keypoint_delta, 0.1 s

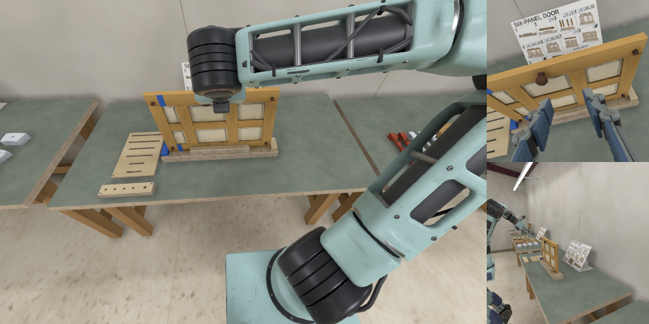R -56 303 456, -7 66 75, 100 2 8, 46. Base. Camera 729, 0 79 61, 100 0 0

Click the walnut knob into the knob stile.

R511481493502512488502512488 B500500500
